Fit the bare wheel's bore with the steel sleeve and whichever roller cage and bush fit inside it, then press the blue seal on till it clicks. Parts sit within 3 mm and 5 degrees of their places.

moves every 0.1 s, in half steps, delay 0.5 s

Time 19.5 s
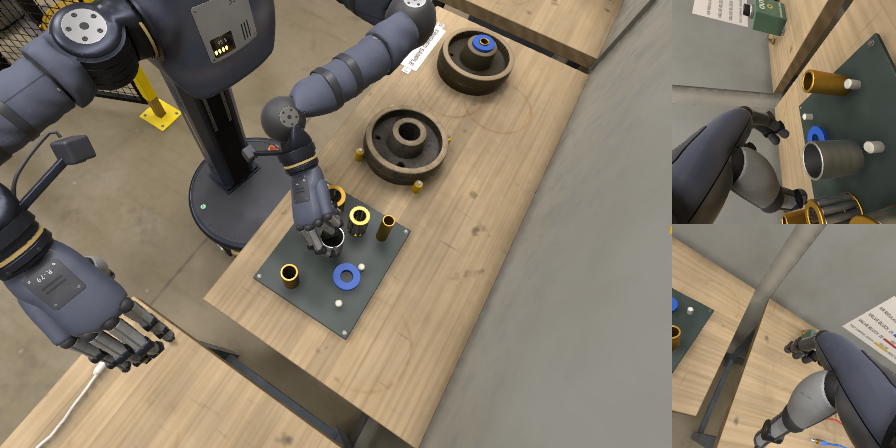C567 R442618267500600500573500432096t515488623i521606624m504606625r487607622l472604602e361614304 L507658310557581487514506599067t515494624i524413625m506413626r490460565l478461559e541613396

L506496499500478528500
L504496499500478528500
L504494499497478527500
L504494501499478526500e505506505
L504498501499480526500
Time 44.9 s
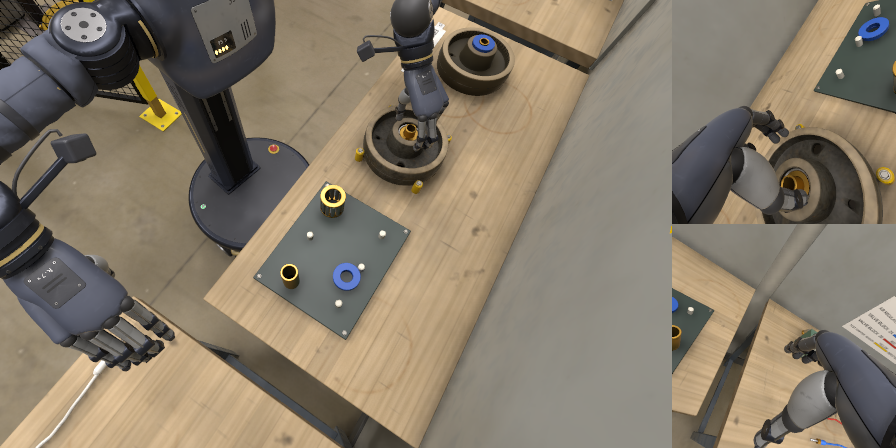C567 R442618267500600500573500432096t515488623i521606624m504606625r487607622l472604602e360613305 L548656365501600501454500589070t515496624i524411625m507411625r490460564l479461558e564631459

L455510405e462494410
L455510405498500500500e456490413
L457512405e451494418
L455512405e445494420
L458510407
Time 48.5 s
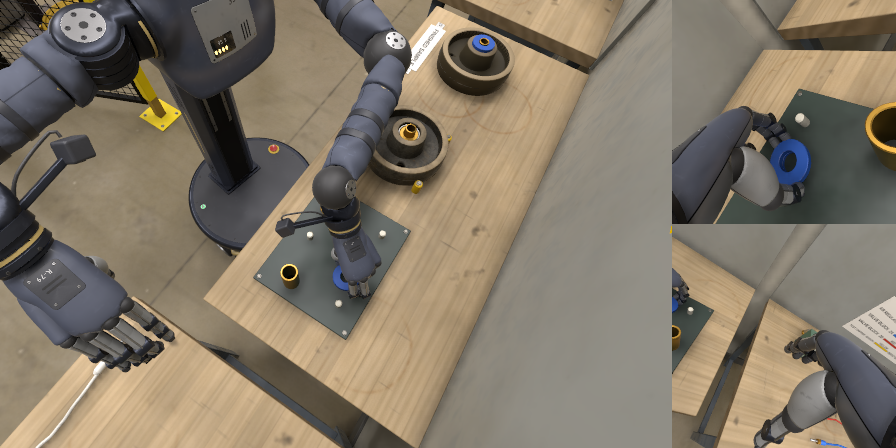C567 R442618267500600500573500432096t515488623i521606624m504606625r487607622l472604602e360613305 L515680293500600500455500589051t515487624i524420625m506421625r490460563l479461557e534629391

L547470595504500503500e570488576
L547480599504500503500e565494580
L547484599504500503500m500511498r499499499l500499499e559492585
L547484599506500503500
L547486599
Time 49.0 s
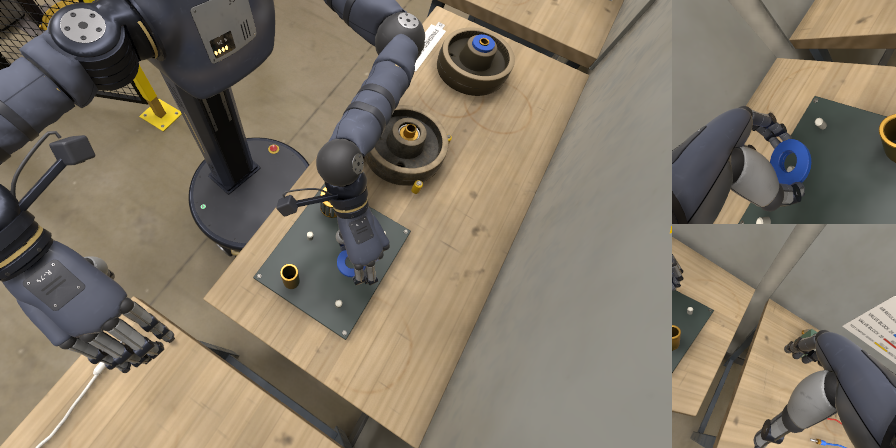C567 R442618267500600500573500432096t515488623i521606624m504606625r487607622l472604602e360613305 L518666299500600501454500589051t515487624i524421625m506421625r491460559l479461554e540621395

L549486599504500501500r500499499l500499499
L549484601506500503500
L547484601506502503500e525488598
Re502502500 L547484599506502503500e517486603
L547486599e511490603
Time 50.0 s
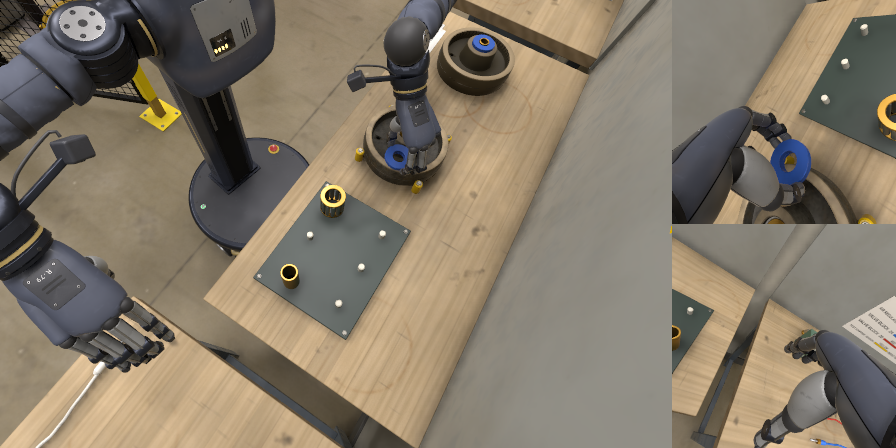C567 R442618267500600500573500432096t515488623i521606624m504606625r487607622l472604602e360613305 L543655354496600508455491589051t515487624i524421625m507421625r490458556l478458551e566616446

hold
L500500500
hold
L500500500
L500510500
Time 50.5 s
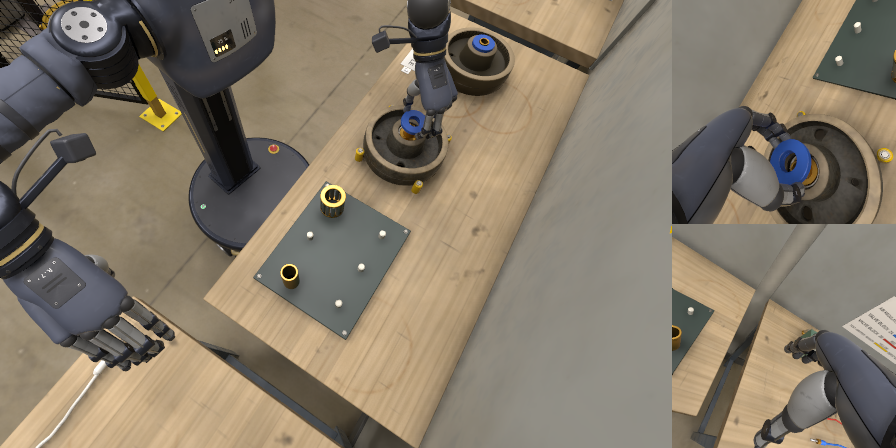C567 R442618267500600500573500432096t515488623i521606624m504606625r487607622l472604602e360613305 L552654373494599511455488589051t515487624i524421625m507421625r490458556l478458551e565616467

L500520500
L500518502
L500512502
L497506506
L495504509498500498500
L497504506491498495500
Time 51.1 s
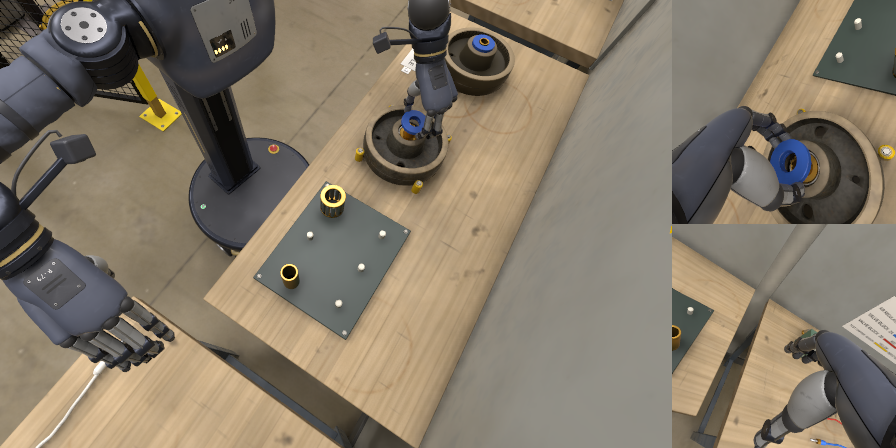C567 R442618267500600500573500432096t515488623i521606624m504606625r487607622l472604602e360613305 L553655373494599511455488589051t515487624i524421625m507421625r490458556l478458551e565617467

L499506504487500494500
L499508504487500494500
L498510502489500495500
L500510502494500497500
L500508500
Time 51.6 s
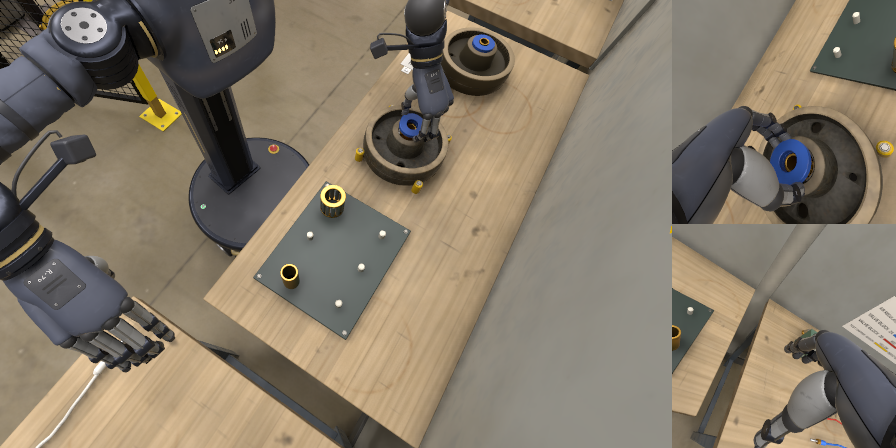C567 R442618267500600500573500432096t515488623i521606624m504606625r487607622l472604602e360613305 L552659374495599510455489589051t515487624i524421625m507421625r490458556l478458551e565618469

hold
hold
hold
L500502500t501488499i499506500m500505499
Lt500501500i500501500m500501500
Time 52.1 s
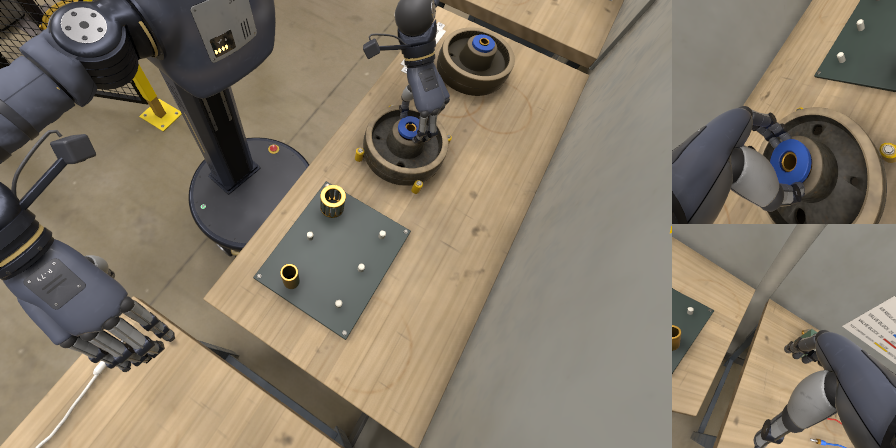C567 R442618267500600500573500432096t515488623i521606624m504606625r487607622l472604602e360613305 L552661375500600500454500589051t515487624i524421625m507421625r490458556l478458551e564620474

L500502500t500502500i500499500m500499500
Lt500503500i500497500m500497500
L500498502t500503500i500496500m500496500
L500494502t500503500i500496500m500496500
L498484502t500502500m500497500r500500501l500500501
L496476502t500494500i499505500m500505500r500502510l501503509
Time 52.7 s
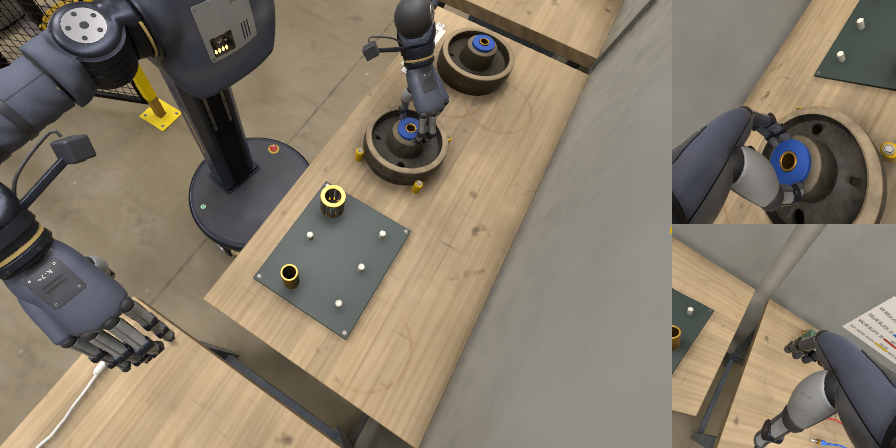C567 R442618267500600500573500432096t515488623i521606624m504606625r487607622l472604602e360613305 L552662375500600500454500589052t515487624i524420625m507421625r490458556l478458551e564621474

L498482500t500487500i499512500m500512500
L500490500i500512500m500512500
Lt500499500i500501500m500501500l500500502
Lt501492499i500504499m500503499r500500499l500500499
Lt500497500i500503500m500502500r499500500l500500499
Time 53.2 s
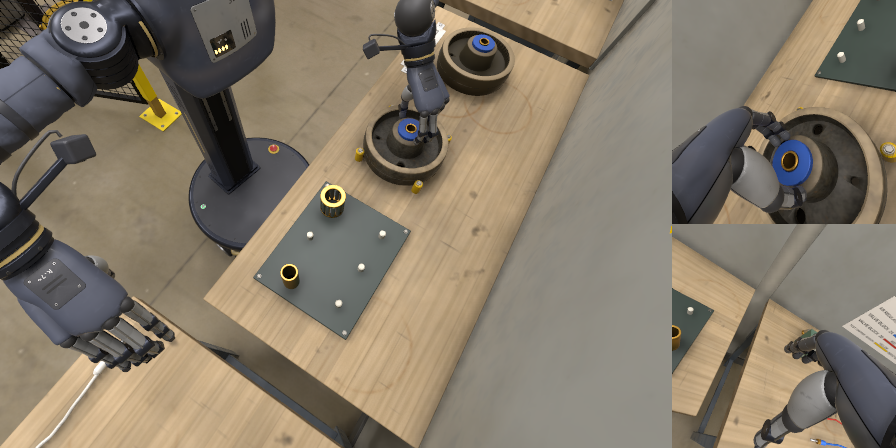C567 R442618267500600500573500432096t515488623i521606624m504606625r487607622l472604602e360613305 L552660375500600500454500589061t515492624i524416625m507416625r490458556l478458551e564620474

Lr500500501l501500500
Lt500497500i500502500m500502500r500500501l501500500
Lt500501500i499500500m499500500l500500501
L500506500t500499500i500499500m500501500
L500514500t500501500i500499500
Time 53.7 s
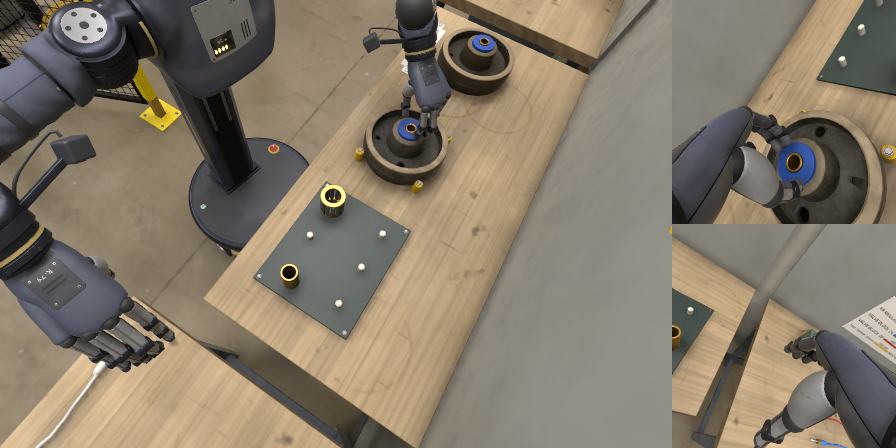C567 R442618267500600500573500432096t515488623i521606624m504606625r487607622l472604602e360613305 L552658375500600500454500589042t515482624i524425625m507425625r490460566l479461560e564619474

L500518500
L500516500
L500522500m500499500
L500528500t500499500m500498501
L500532502e501502504
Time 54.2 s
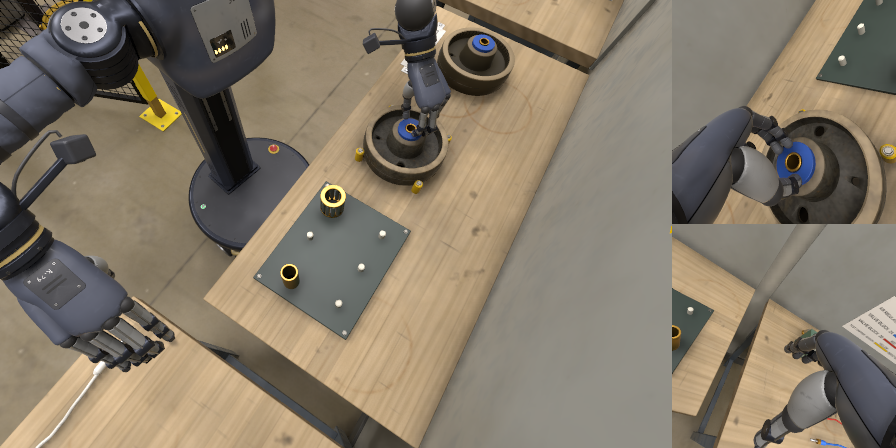C567 R442618267500600500573500432096t515488623i521606624m504606625r487607622l472604602e360613305 L552659375500600500454500589033t515477624i523429625m506429625r490460566l479461560e564620474

L500536502t501496500i500499501m500500501r500500499l500500499
Lt501491499i500501501m500502500r500500498l500500498
Lt502486497i500504500m500504499r500500497l501500497
Lt502485497m500504499r500500497
Lt502486498i500503500r500500497l501499497
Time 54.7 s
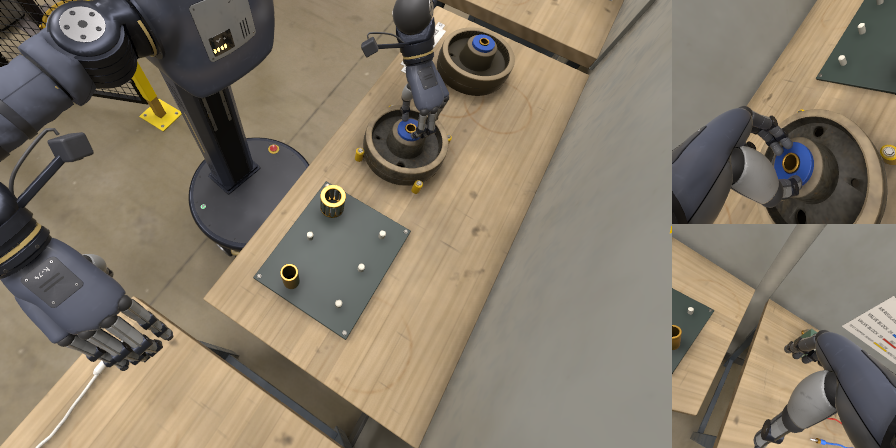C567 R441618267500600500573500432096t515488623i521606624m504606625r487607622l472604602e360613305 L552660375501600498454502589033t515479624i523431624m506431624r490460566l479461560e564621474

Lt501489498i500502500m500499500r500500497
L500524502t501491498r500500497l501500498
L500512502t501493499i500501500m500498501r500500497l500500498
L502502500m500498501l500500498
L500494500
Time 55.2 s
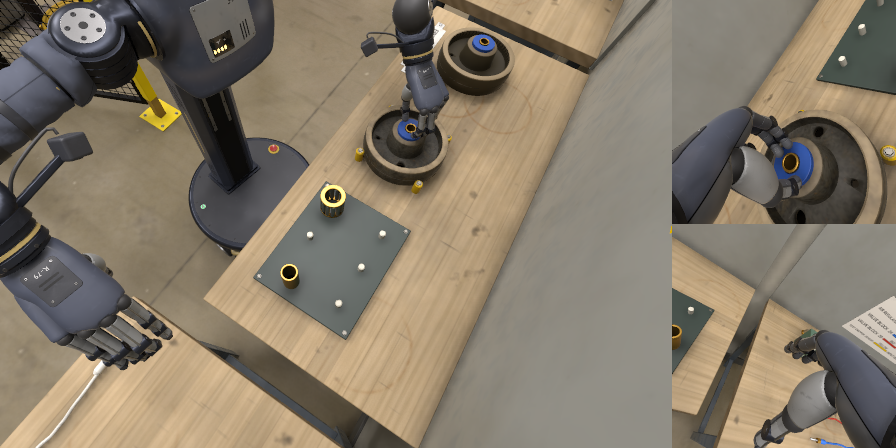C567 R441618267500600500573500432096t515488623i521606624m504606625r487607622l472604602e361614304 L552660375501600498454503589031t514479624i523430624m506435624r490460563l479461557e564620475

L500492500t501499500i500497501m500494501r500499501l500500501
L500492500t500511501i501488501m500486501r500500502
L500498500t500520501i501483501m500482501r500499505l500501505
L500504500t500517500i500486500m500485500
L500512500i500492500r500500504
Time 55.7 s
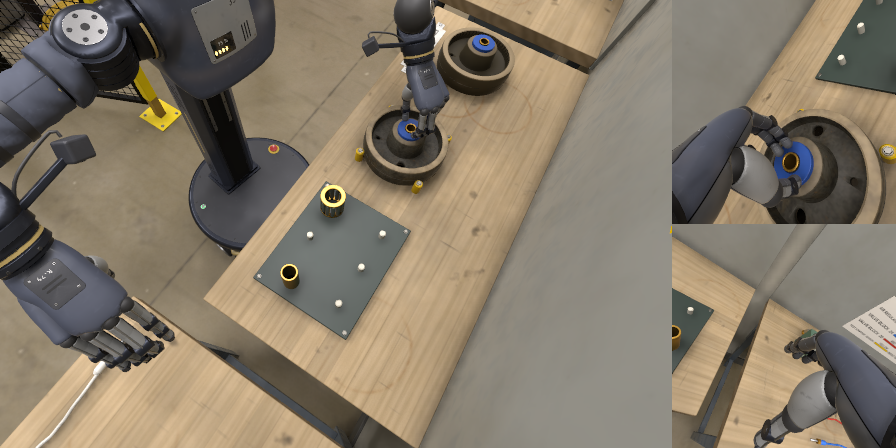C567 R442618267500600500573500432096t515488623i521606624m504606625r487607622l472604602e361614304 L552660375500600500454500589031t514477624i523430624m506433624r490460559l479460554e564620475

L500514500l500500502
L500512500r500500502
L500508500t500492500i500504500m500504500
L500506502t500493500m500505500
L500504502i500504500m500505500
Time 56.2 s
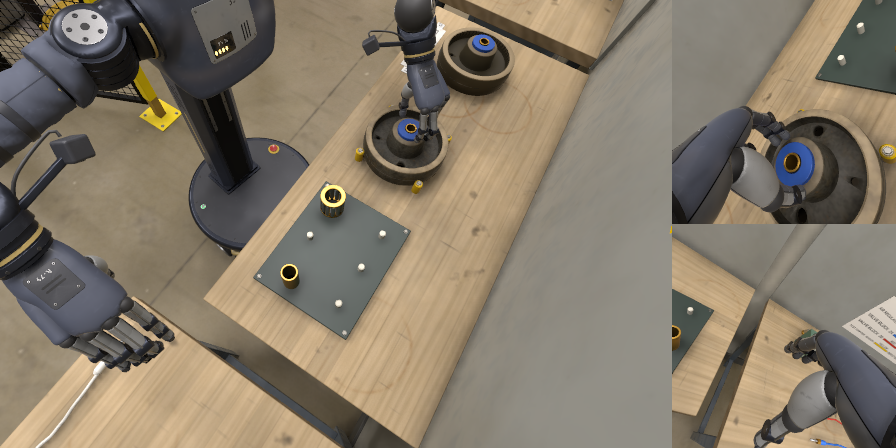C567 R442618267500600500573500432096t515488623i521606624m504606625r487607622l472604602e361614304 L552659375500600500455500589063t515492624i524414626m506414626r490459564l479461558e564619474

L500502500t500496500i500504500m500505500
Lt500496500i500504500m500505500
L500502500t500501500i500505500m500505500
Lt500499500i500501500m500501500
Lt500494500i500502500m500502500r500500499l501500499
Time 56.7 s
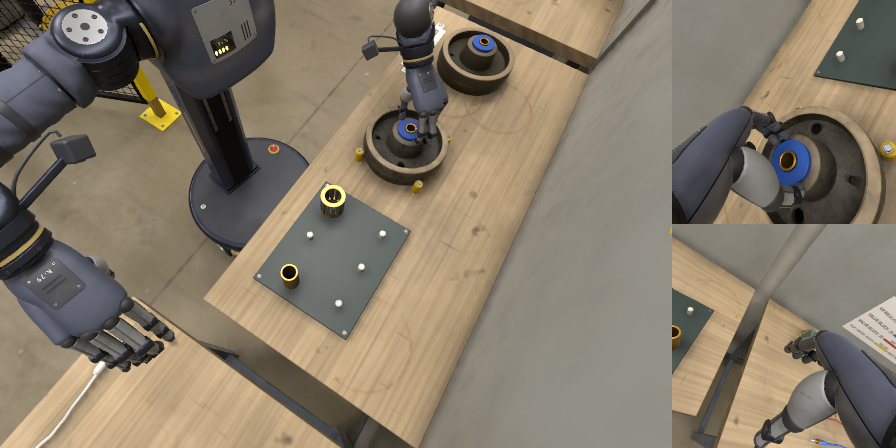C567 R442618267500600500573500432096t515488623i521606624m504606625r487607622l472604602e361614304 L552662375500600500454500589057t515488624i524416626m506416625r490459566l478461559e564620474

Lt501488499i500503499m500504499r500500497l501500497
Lt501487499i499504500m500505499
Li499506500m500507499r500500497
Li499507500r500500497l501500497
L500500500
L500498500r500500497
L500496500t501488499r499500497l500500498
L500494500
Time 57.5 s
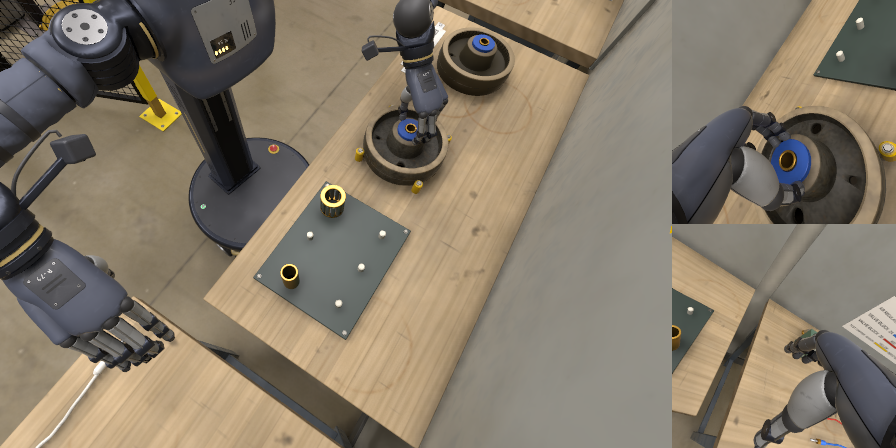C567 R442618267500600500573500432096t515488623i521606624m504606625r487607622l472604602e361614304 L552662375500600500454500589052t515486624i524418625m506419625r490459564l479461557e564620475

Li500506499r500499497l500499498
hold
hold
L500498500t500494499i500503500m500503499
Lt499500500i499500500m499500500r500501501l500501501
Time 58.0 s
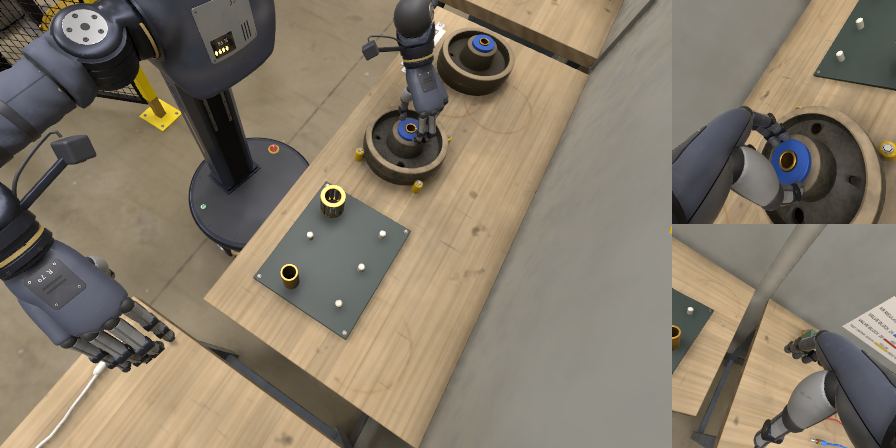C567 R442618267500600500573500432096t515488623i521606624m504606625r487607622l472604602e361614304 L552662375500600500455500589052t515486624i523419626m506419626r491460560l480461554e564620474

L498496500t500501500i500498500m500498500
L498488500t500502500i500497500m500497500
L500476500t500504500i500496500m500496500
L500462500t500509500i500492500m500492500r499500502l500500502
L500436500i500495500m500494500r500501503
L500416500r499499504l500500504
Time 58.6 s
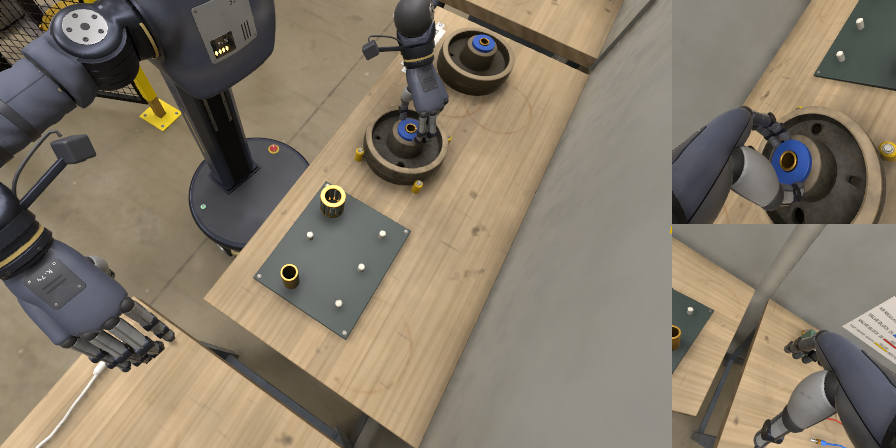C567 R442618267500600500573500432096t515488623i521606624m504606625r487607622l472604602e361614304 L552662375500600500454500589054t515487625i524418626m506419626r491459558l479461552e564620474

L500410502r500500504e503462490
L500416502r500499503e500458488
Re500502500 L500438500r500500502l500500502e503474490
L500462500r500500502e501486492
L500482500r500500502l501500502
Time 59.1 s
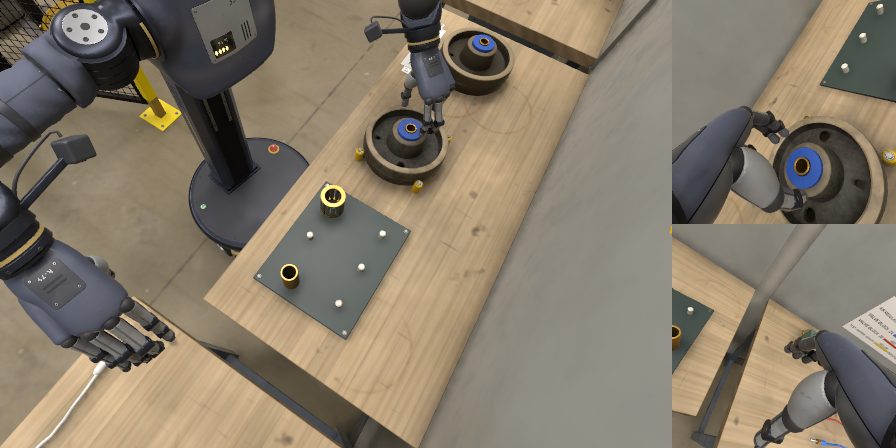C567 R442618267500600500573500432096t515488623i521606624m504606625r487607622l472604602e361614304 L552649375500600500455500589069t515495625i524411626m506411626r490460561l479461555e564617473

hold
L500500500
hold
hold
hold
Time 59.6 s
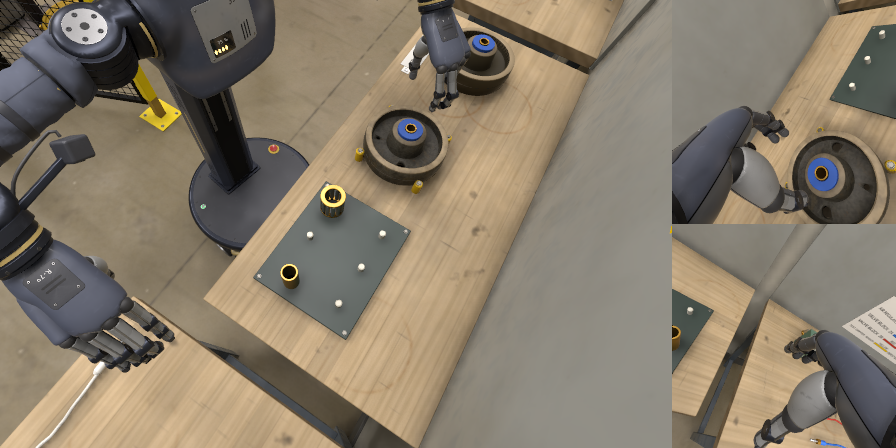C567 R442618267500600500573500432096t515488623i521606624m504606625r487607622l472604602e361614304 L552632375500600500454500589071t515496625i524411626m506410626r490460565l478461558e565609470

hold
hold
hold
hold
hold
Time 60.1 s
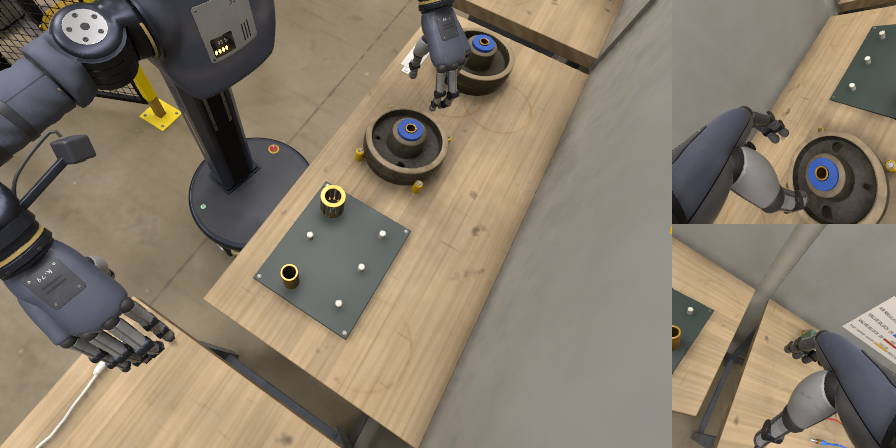C567 R442618267500600500573500432096t515488623i521606624m504606625r487607622l472604602e361614304 L552632375500600500454500589071t515496625i524411626m506410626r490460566l479461559e565608470

hold
hold
hold
hold
hold
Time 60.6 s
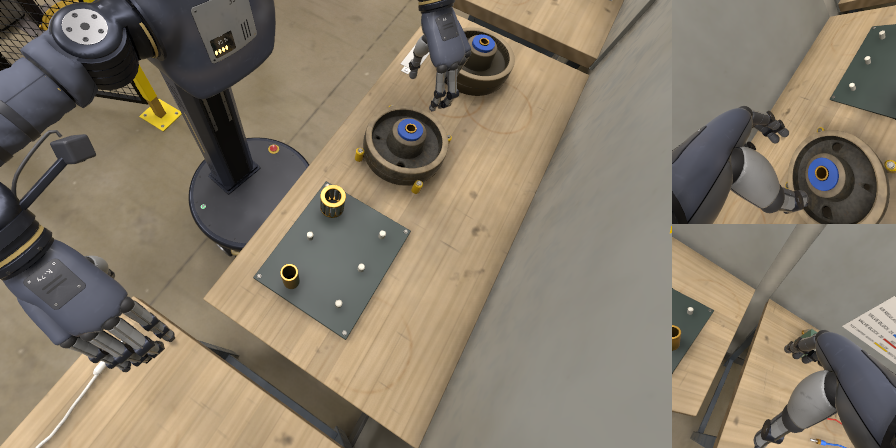C567 R442618267500600500573500432096t515488623i521606624m504606625r487607622l472604602e361614304 L552632375500600500454500589071t515496625i524411626m506410626r490460566l479461559e565608470

done
